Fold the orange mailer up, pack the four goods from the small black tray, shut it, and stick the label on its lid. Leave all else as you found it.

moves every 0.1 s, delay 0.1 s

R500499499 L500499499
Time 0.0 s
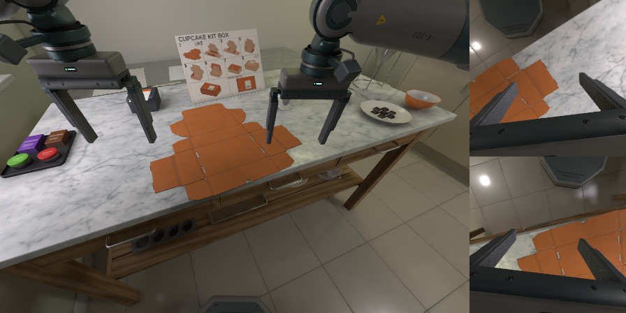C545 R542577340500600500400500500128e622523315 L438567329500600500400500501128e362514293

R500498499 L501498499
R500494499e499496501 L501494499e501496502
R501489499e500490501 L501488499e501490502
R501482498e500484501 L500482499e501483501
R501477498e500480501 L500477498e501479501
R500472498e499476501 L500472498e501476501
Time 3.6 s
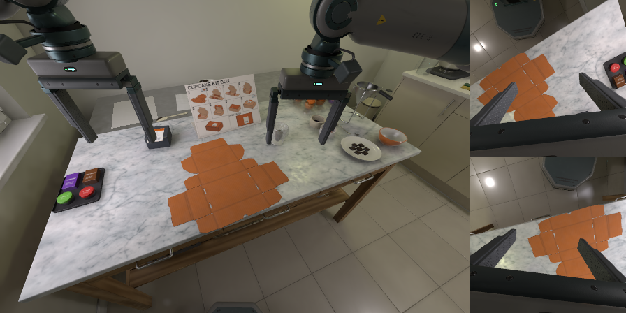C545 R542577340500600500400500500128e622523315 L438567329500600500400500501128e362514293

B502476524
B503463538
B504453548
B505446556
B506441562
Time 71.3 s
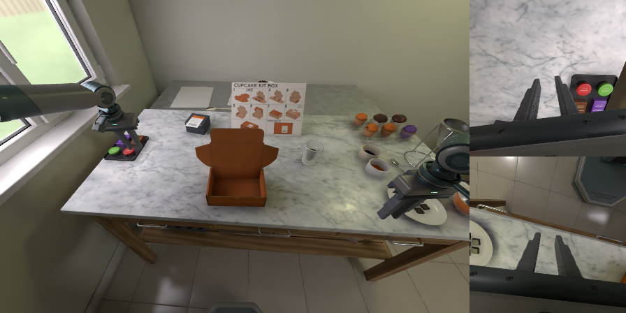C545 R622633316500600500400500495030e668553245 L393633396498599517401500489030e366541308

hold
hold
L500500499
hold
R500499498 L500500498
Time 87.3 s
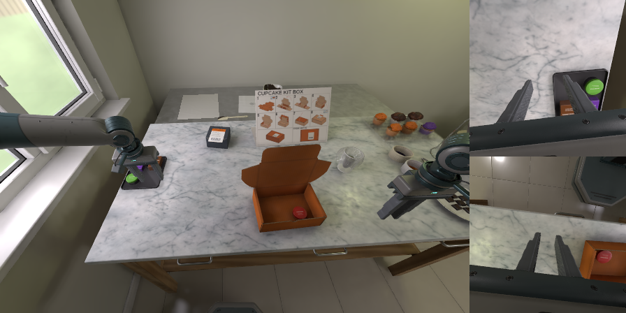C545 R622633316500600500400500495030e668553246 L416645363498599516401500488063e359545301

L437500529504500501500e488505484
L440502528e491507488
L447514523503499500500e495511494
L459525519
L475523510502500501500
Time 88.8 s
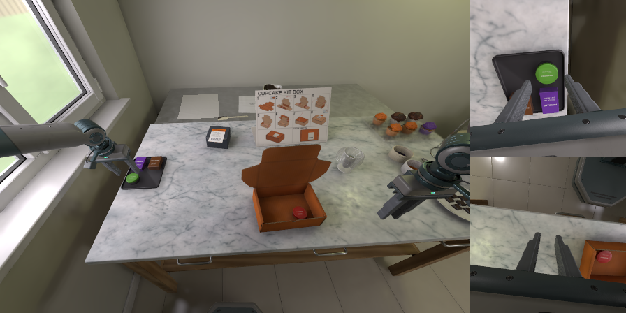C545 R622633316500600500400500495030e668553246 L383656379497598520401500488068e354552295

L500523499e506508509
L500516499e505507506
L500508499e503504504
Le502501502
hold
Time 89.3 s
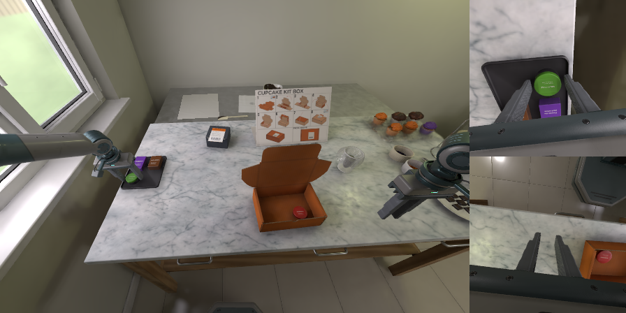C545 R622632316500600500400500495030e668553245 L383666379497598520401500488068e356556298

hold
hold
L500499499500500500460
L500499499500500500460
L500499499500500500460
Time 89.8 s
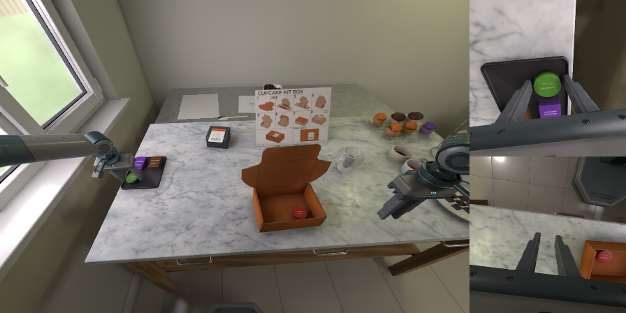C545 R622633316500600500400500495030e668553246 L383667379497598521401500488053e356556298

L500499499500500500490
L500497499500500500490
L500483499500500500490
L501466499
L504449497
L511443494
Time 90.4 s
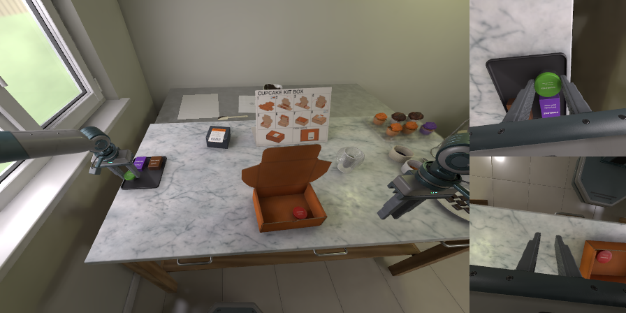C545 R622633316500600500400500495030e668553245 L383660379497598521401500488052e355554297

L527454487e497480494
L544471480e502483501
L555487475e508488510
L560494474e512492516
L562497473e514496519
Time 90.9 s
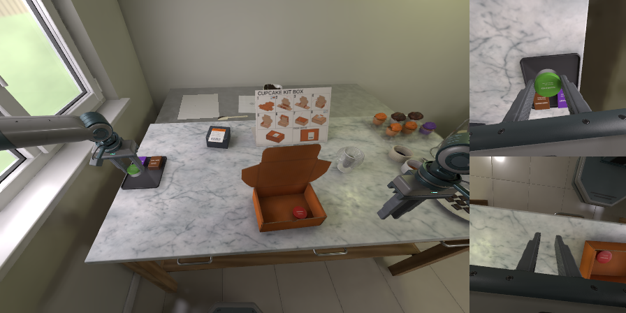C545 R622633316500600500400500495030e668553246 L399645372497598521401499488052e354546295

L562498473500500499500e516497521
L562499472e521496525
L561499472
L561499472
L561498472
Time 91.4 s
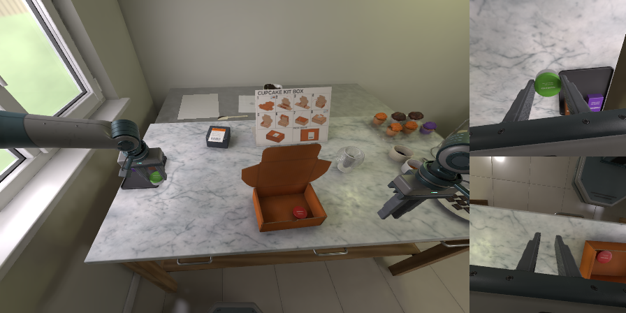C545 R622632316500600500400500495030e668553246 L426644361497598521401500488052e361543304

L561499473e537500535
L561498473e541499536
L561499473e544501536
L561499472e547503535
L561499473e551504534
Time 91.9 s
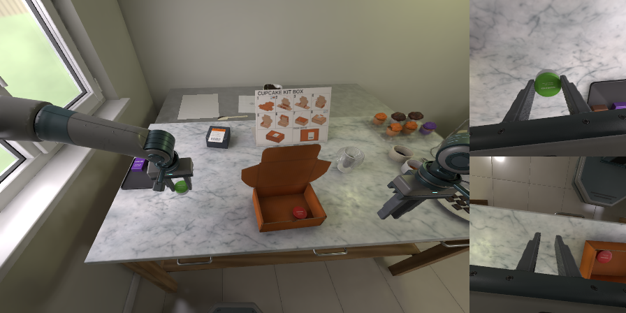C545 R622633316500600500400500495030e668553246 L454644349497598521401500488052e377543319

L561498473e556504533
L561499473e559505531
L562498475e562506528
L563499479e566506525
L564499485e567506521
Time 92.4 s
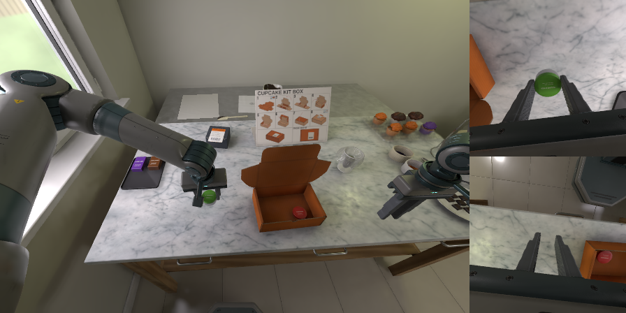C545 R621633316500600500400500495030e668552246 L481643338497598521401500488052e403545333

L565498493e566504517
L565499499
L565498506
L564500511
L564499514e560505501
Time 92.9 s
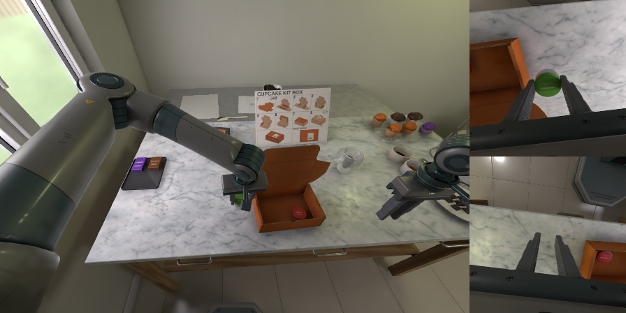C545 R621634316500600500400500495030e667553246 L510645337497598520401499488052e432549341

L564499515
L564498515
L564498515
L563499515
L563499515e558512487
